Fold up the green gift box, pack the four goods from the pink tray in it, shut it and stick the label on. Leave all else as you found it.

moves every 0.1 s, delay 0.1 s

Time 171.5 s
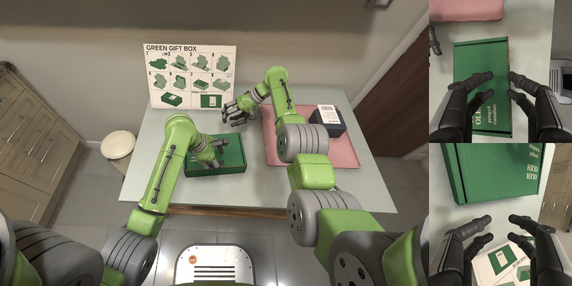C557 R521661385440580495420440495034t518475646i518525646m482524646r482476646e555596312 L501658337538591517498519402020t519518646i518481646m482483646r482518646e455620255 E500557

R534499506492519486500 L478486505506513508500t500502501i500499501m500497501r500501501
R535498506493520486500 L478485505506513508500r500504502
R538497506493522485500 L478486504506513508500
R541495505494524485500 L478485504506513509500
R544493505495526485500 L479486503506513509500
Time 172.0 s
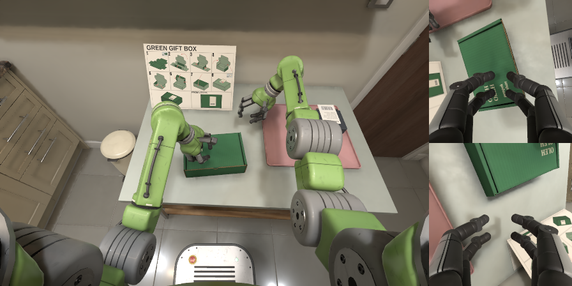C557 R541660389460592502413462532038t518473647i518527646m482527647r482473646e558592311 L490651339529594519472528408019t519518647i518482646m482483646r482518646e455618257 E500557

R547492504495528484500 L479486503506513508500
R549491503496530483500 L479486504506513508500
R552489501498532483500 L478486504506513508500
R555488499499535483500 L478486504506513508500
R557485497501537482500 L478486503506513508500
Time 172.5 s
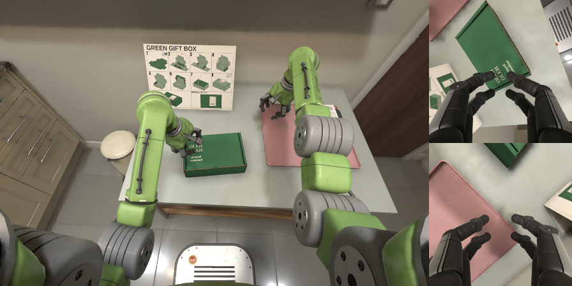C557 R568656391491599509436487576038t518473647i518527646m482527647r482473646e562588309 L478644342521595524447531421019t519518647i518482646m482482646r482518647e454617258 E500557

R558484494502538482500 L478486504506513508500
R560483491504539481500 L478486504506513508500
R560483488505540481500 L479486503506513508500
R560482484507540481500 L478486503506513508500
R559482480509540480500 L478486504506513508500
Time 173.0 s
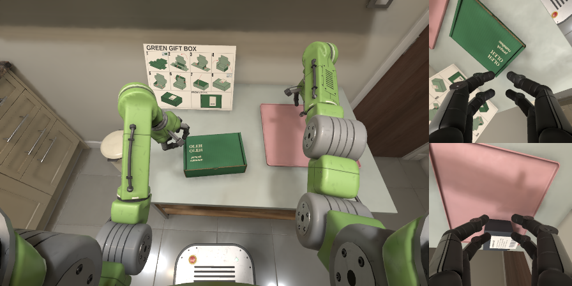C557 R600648387528596507499493600038t518473647i518527646m482527647r482473646e566586307 L467636345514594530426530440019t519518647i518482646m482482646r482518647e453617259 E500557

R557483477510539479500 L478486504506513508500
R554485474511538478500 L478486503506513509500
R551485473512536478500 L478486503507513508500
R547486471513534477500 L478486504507513508500
R543487470514532477500 L478486504506513508500
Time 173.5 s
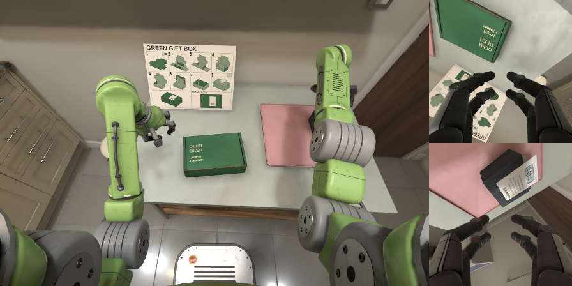C557 R630639375561579493554464576038t518473647i518527646m482527647r482473646e569589304 L455629348509592539410524463019t519518647i518482646m482482646r482518647e451617261 E500557

R539487470514529477500 L478487503506513508500
R536486471514526476500 L480487503506511507500
R531488472514523476500 L487492501503507505500
R527488473513520477500
R524488474513518478500
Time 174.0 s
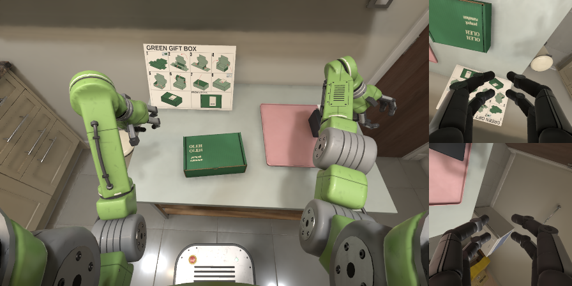C557 R650632359581553475559426532038t518473647i518527646m482527647r482473646e573595302 L446624350506589544403516483019t519518647i518482646m482482646r482518647e449618263 E500557

R521488476513516478500
R518489477512513478500
R516488479512511478500
R513488481512509479500
R511489483510508481500
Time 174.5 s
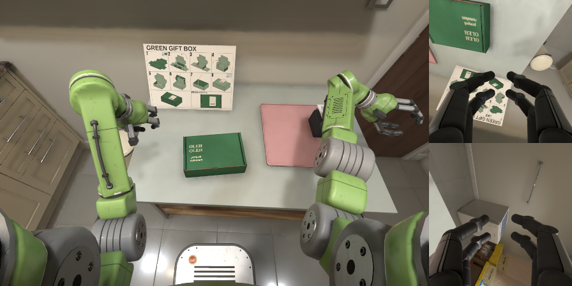C557 R661625348589527463530404501038t518473647i518527646m482527647r482473646e575602300 L446624350506589544403515482019t519518647i518482646m482482646r482518647e449618263 E500557

R506493489506504488500
hold
hold
hold
hold
hold
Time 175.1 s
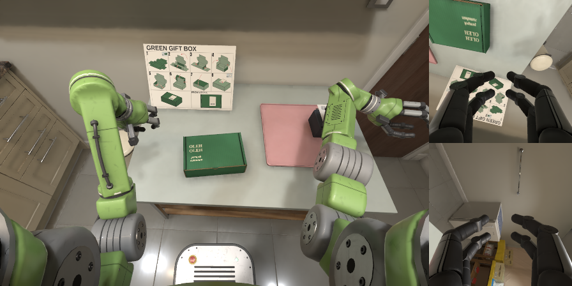C557 R663623344590517460516402493038t518473647i518527646m482527647r482473646e575603299 L447624350506589544403516482019t519518647i518482646m482482646r482518647e449618263 E500557

R499498499
R499498499500501500500
hold
hold
B500500501
R499499498 B503497510
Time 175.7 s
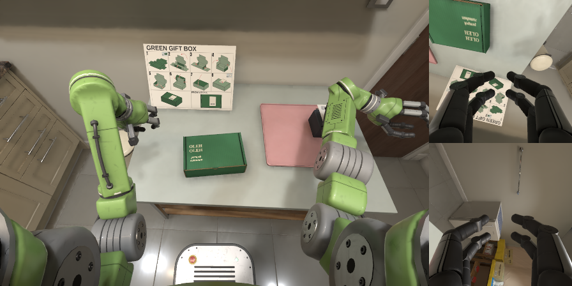C557 R663623344590517459516402493038t518473647i518527646m482527647r482473646e575603300 L447624350506589544403515482019t519518647i518482646m482482646r482518647e449618263 E500557

B508493525
B514488542
B518485555
B522482566
B524481570
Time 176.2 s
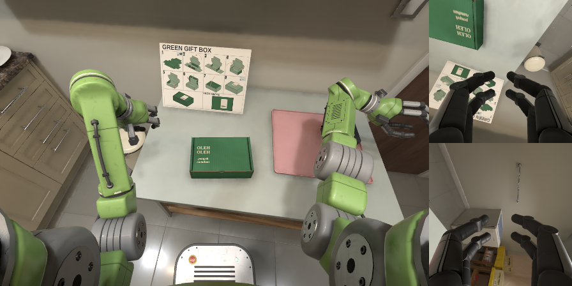C557 R663623345590517459516402493038t518473647i518527646m482527647r482473646e575603304 L447624350506589544403516482019t519518647i518482646m482482646r482518647e450618264 E500557

B524480571
B522482566
B519484558
B514488545
B509492529
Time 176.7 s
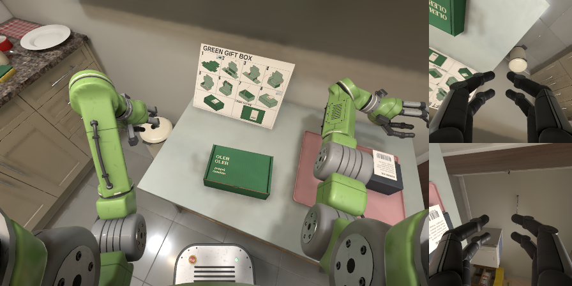C558 R663623344590517459516402493038t518473647i518527646m482527647r482473646e575603299 L446624349506589544403515482019t519518647i518482646m482482646r482518647e449618263 E500557

hold
hold
hold
hold
hold
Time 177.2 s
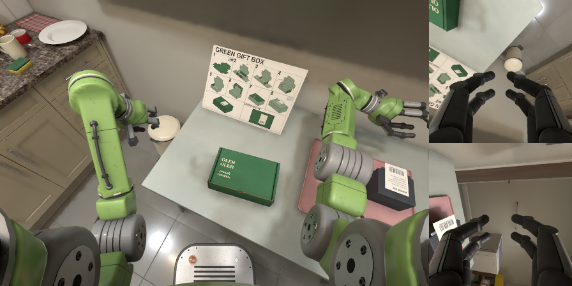C557 R663622344590517459516402492038t518473647i518527646m482527647r482473646e575603300 L447624349506589545403516482019t519518647i518482646m482482646r482518647e450618264 E500557

hold
hold
hold
hold
hold
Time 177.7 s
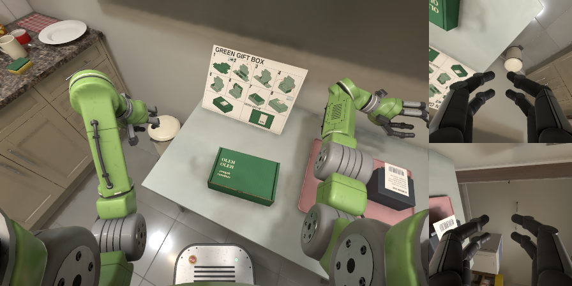C557 R663623344590517459516402493038t518473647i518527646m482527647r482473646e575603299 L447624349506589544403515482019t519518647i518482646m482482646r482518647e449618263 E500557

R499501499 L499501499
R499506499e500506502 L499507499e500507502
R499513499e500514501 L500514499e500515501
R499520499e500520501 L500521499e500521501
R499525499e501522502 L499525499e500524500
